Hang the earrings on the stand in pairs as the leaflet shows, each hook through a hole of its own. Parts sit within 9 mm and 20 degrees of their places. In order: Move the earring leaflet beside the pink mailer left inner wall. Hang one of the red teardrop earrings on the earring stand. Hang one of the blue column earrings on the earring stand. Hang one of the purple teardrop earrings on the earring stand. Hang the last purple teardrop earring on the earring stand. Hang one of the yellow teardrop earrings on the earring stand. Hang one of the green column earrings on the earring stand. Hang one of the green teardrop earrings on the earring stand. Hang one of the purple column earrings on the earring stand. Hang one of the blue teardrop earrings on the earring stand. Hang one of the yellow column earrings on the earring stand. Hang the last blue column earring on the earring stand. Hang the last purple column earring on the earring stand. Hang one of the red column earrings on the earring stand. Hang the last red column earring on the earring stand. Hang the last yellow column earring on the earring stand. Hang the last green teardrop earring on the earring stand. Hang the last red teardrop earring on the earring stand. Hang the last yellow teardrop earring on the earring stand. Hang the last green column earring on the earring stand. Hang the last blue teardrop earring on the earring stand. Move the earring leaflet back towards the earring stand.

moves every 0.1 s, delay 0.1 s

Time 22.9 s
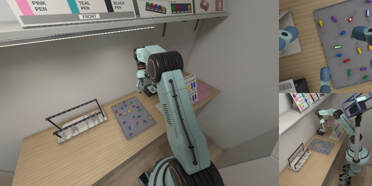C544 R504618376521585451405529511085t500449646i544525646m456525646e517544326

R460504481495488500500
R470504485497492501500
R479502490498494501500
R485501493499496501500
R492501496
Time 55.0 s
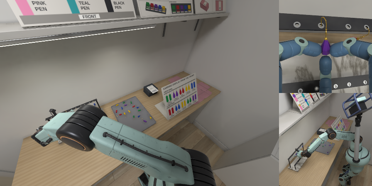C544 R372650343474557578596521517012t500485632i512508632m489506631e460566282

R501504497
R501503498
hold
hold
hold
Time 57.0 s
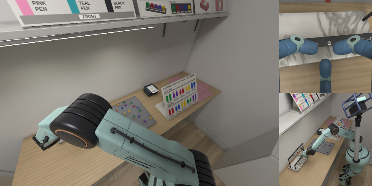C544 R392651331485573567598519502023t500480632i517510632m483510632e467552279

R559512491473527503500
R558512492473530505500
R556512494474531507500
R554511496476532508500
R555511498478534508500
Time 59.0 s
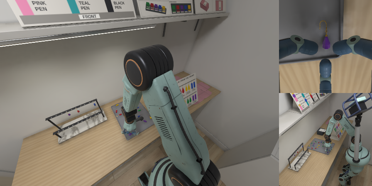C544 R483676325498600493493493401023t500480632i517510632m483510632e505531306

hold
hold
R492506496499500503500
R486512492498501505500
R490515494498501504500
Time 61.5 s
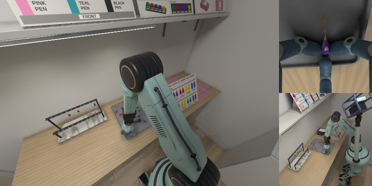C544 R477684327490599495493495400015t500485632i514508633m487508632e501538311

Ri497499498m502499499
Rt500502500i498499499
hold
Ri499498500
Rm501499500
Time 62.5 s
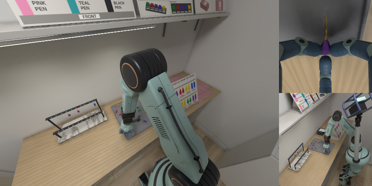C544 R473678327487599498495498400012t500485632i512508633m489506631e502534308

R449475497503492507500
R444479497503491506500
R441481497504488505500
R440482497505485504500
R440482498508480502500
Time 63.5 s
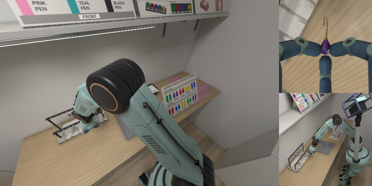C544 R410655325476595520565531431012t500485632i512508633m489506631e485536290

R459487502525470496500
R460488504526472496500
R457488505528473497500
R453488507528473499500
R451490510526477501500
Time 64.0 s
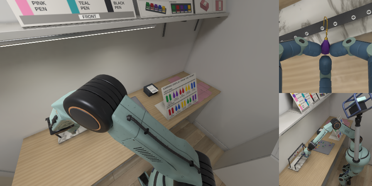C544 R388649328466582546589544487012t500485632i512508633m489506631e477541284

R453492514523482502500
R461497515517488503500
R473502514510494504500
R482505513
R489505511502501502500
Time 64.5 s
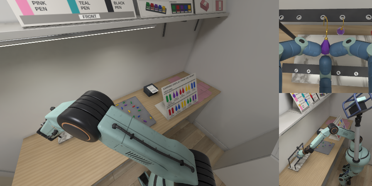C544 R367646335451564559586545523012t500485632i512508633m489506631e468553283

R495504506
R499502502500500501500
hold
hold
R501502501
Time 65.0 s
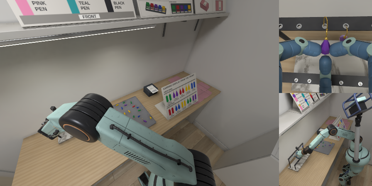C544 R365647337450563560586547523012t500485632i512508633m489506631e465557284

R501503502
R500504502
R499504502
R498504502
R498503502
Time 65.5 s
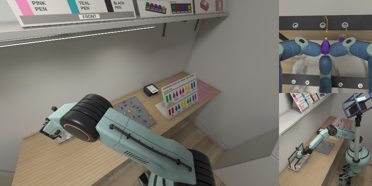C544 R365649338450563560586547523012t500485632i512508633m489506631e465558285

hold
hold
hold
R500502498
R500504497
R500505497
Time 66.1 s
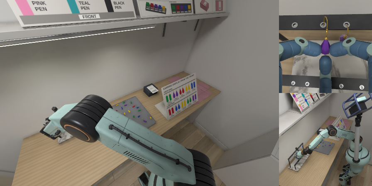C544 R365650338450563560586547523012t500485632i512508633m489506631e465559285

R500505497
hold
R500501499
hold
hold
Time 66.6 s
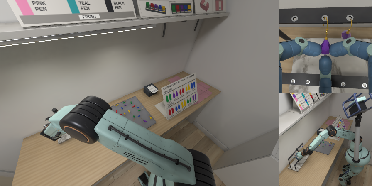C544 R365652337450563560586547523012t500485632i512508633m489506631e464560285

Ri499497499
Rt500501500i500499500
Rt500499500i501501500m499501500
Rt500496500i503502500m497502500
Rt500495500i504502500m495503500
Ri504502500
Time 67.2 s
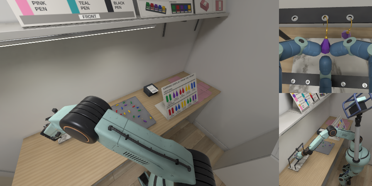C544 R365652337450563560586547523014t500484632i513508633m489507631e464560285

Rm496502501
hold
R502499499
R511496495498501499500
R522493492495504499500
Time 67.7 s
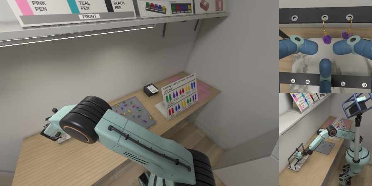C544 R365652337450563560586547523023t500480633i517510633m484509632e464559284

R536495494488513503500
R545499498481523508500
R546502502477529511500
R543503505477532512500
R538504506478533512500
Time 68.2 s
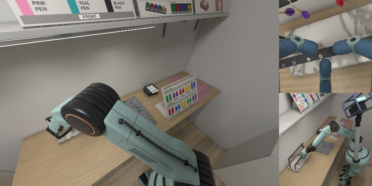C544 R386651335462575554579557477023t500480633i517510633m483509632e475544286

R535505506479534513500
R532505505481534513500
R531505506482534512500
R529505506482535512500
R528505506483536512500
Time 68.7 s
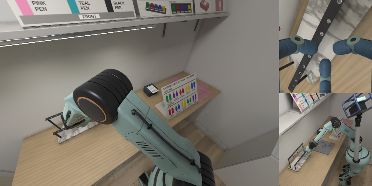C544 R403653337473585546535553423023t500480633i517510633m483509632e481539289

R527504506485535511500
R527504505485535511500
R528504506486537511500
R527505506487537511500
R526505506488536511500
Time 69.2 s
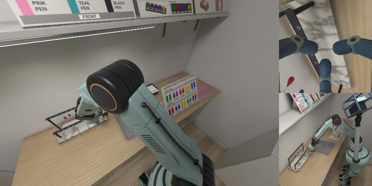C544 R420656341481592534458524413023t500480633i517510633m483509632e488535294

R527504506488537510500
R527504505489537509500
R526504505490538509500
R527504506490539509500
R528505506490539508500
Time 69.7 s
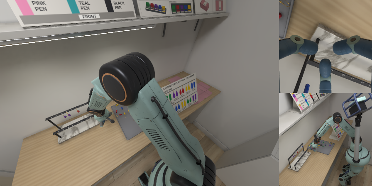C544 R435658344484595527408496461023t500480633i517510633m483509632e495532297

R527504506491539508500
R527504506492538508500
R528504506493539508500
R528504506493539507500
R528504506493539507500
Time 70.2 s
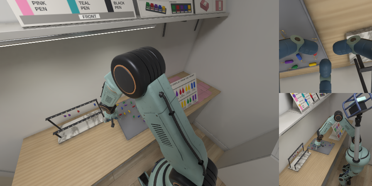C544 R451661347487597522409480536023t500480633i517510633m483509632e501530300

R528504506494539506500
R529503506495540506500
R530503506495540506500
R530503506495540506500
R530504506496540506500
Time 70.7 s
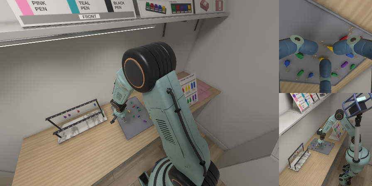C544 R465662350490598520456478587023t500480633i517510633m483509632e506529302

R531504506496540505500
R532503506496539505500
R533504506497540505500
R534504507498540505500
R535504507498541505500
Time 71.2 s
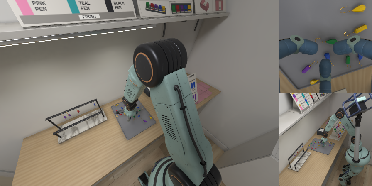C544 R483664353493598518530484594023t500480633i517510633m483509632e512527305

R535504507498540504500
R537505507498540504500
R539505507499540504500
R542507508499540503500
R543509508499538503500
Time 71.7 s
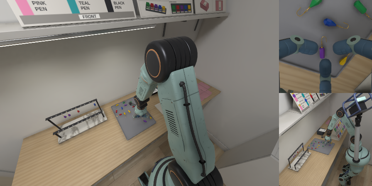C544 R503667357498598518589493546023t500480633i517510633m483509632e519527309

R538510507499531502500
R531510506499522500500
R520511504499512499500
R512511503499505499500
R506506502499502499500
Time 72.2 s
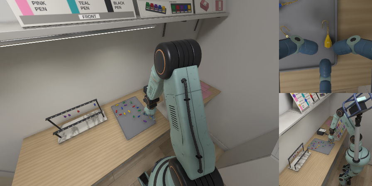C544 R522673360504599515600497497023t500480633i517510633m483509632e525531316

hold
hold
hold
hold
R500502499
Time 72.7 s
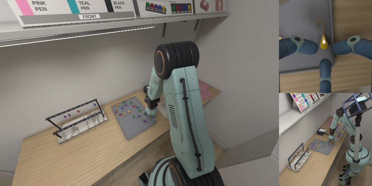C544 R524674361505599514600496495023t500480633i517510633m483509632e526532318

R502508494498498499500
R505515490495497498500
R504517493496498498500
R501516498
R500511500
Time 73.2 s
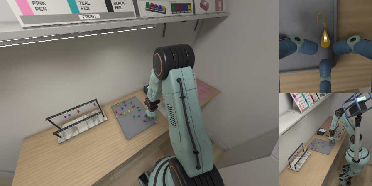C544 R525681357507599509600494498023t500480633i517510633m483509632e525537322

R500506500
R498503499498500500500
R496502498496500501500
R495501497496500502500
R494501496496500502500
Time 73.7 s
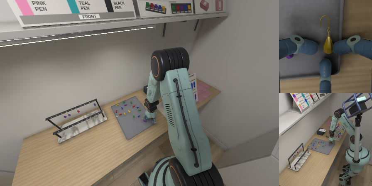C544 R524683357506600507600494498023t500480633i517510633m483509632e524538324

R492499496497500501500
R491497495
R494497496
hold
hold
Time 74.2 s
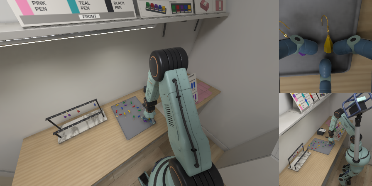C544 R520683355505600503600495498023t500480633i517510633m483509632e523538323

hold
hold
R502503501t500504500i497498500m502499501
R504504502t500506500i496497500m504498501
R503503502i496497500
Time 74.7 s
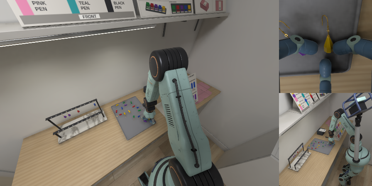C544 R521683355505600502600495498023t500481633i517510633m483509632e523538324

Rt500501499i498499499m502499499
Rt500501499i497498498m502499498
Rt500502499i497498498m503499498
Rm502499499
hold
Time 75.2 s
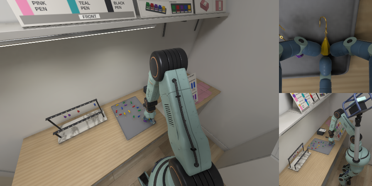C544 R521684355505600503600495498014t500485632i513508632m488507631e523539324

hold
R494490499502499501500
R486479499505497502500
R471475498508492504500
R456477496511488506500
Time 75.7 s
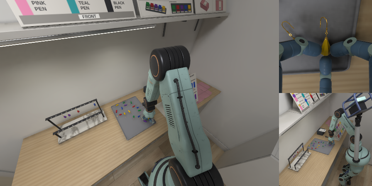C544 R517678355502600508600498502013t500485632i513508632m489507631e522533317

R446481496514486508500
R441484496516486510500
R439485495516486512500
R437487494516485512500
R435488493518484511500i499497499
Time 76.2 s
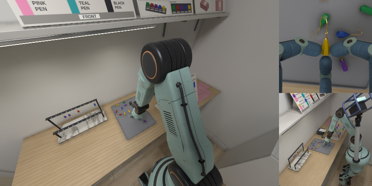C544 R486668354480592533595510529013t500485632i513508632m489507631e513528306

R436488494520484510500
R438488494521488507500
R438487494522494504500
R437486493524499501500
R438485493524503499500
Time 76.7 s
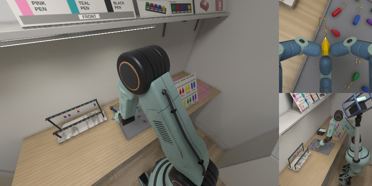C544 R451660351462571559586504551013t500485633i513508633m489507631e495533298

R438484494521507498500
R437483494519511498500
R438483495515515500500
R440483497510517503500
R442485500505517506500
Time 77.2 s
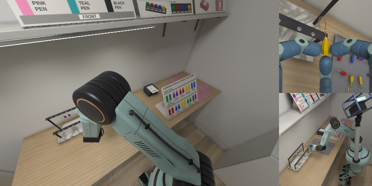C544 R421651349476549584593486534013t500485633i513508633m489507631e477543288

R449488504502515508500
R460493509501511508500
R470497512501508507500
R481501513501505505500
R489503512501502504500
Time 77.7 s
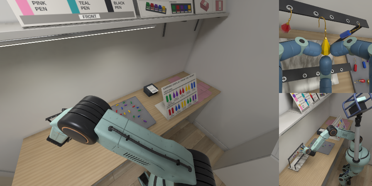C544 R395646353494543590600497507013t500485633i513508633m489507631e463562284

R496502508
hold
hold
hold
R501500502
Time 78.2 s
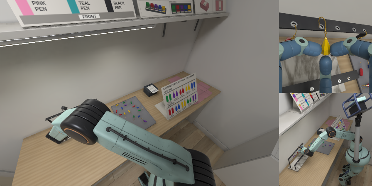C544 R394646356494542591600500507013t500485633i513508633m489507631e462563285

R502500504
R502502504
R501503503
R500503503
R500503502
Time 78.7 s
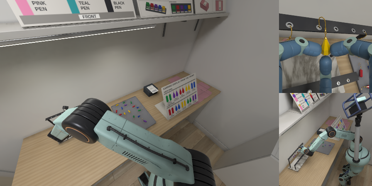C544 R394647357494542591600500507013t500485633i513508633m489507631e462563286

R500502501
hold
hold
R501502499
R502504498
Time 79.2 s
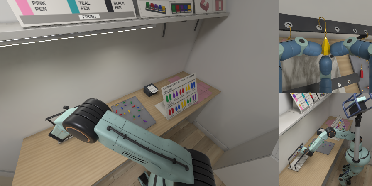C544 R394648358494542591600500507013t500485633i513508633m489507631e462564286

R503505498
R502505498
hold
hold
hold
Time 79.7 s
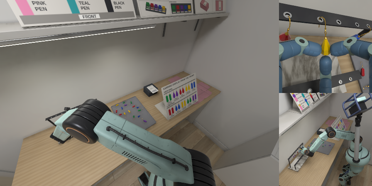C544 R395650357494542591600500507013t500485633i513508633m489507631e462565286

Rt500501499i499499500
Rt500501500i499500500
Rt500498500i502501500m498501500
Rt500495500i504502500m496502500
hold
Rm496502501
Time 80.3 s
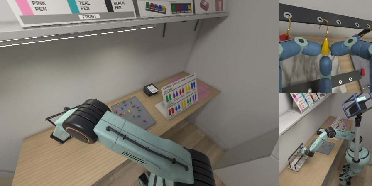C544 R395650357494542591600500507016t500483633i514509633m488507631e462565286

hold
Rm498501501
R505498496499499499500
R514495489498496497500m499501501
R527494492497492497500
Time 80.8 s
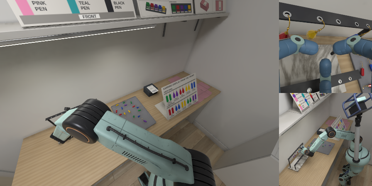C544 R396650356494543590600499507023t500480633i517510633m484509632e463563286

R541498504494486499500
R549502516489483502500
R551505523483483506500
R549507526478487508500
R547508528473492507500
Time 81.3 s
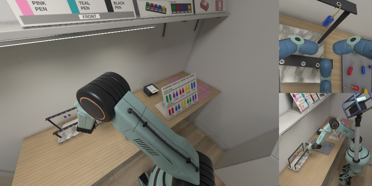C544 R416650360470555578594505533023t500480633i517510633m483510633e481542294

R548510532469498505500
R551511536465504502500
R550512538464508500500
R548512538465509499500
R547515538467509495500
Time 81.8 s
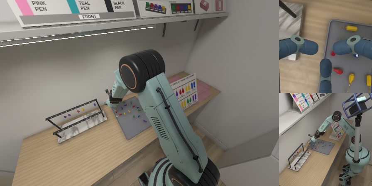C544 R443656377463586536593531521024t500480633i517510633m483510633e502536310

R548517539471508488500
R547519539477508482500
R545521538483509480500
R538522532489509482500
R528521524494507488500
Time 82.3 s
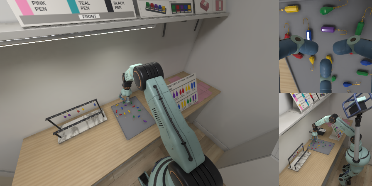C544 R470666397487599495599512491024t500480633i517510633m483510633e508558333

R518519515497505493500
R509516508499503497500
R503512504
hold
hold
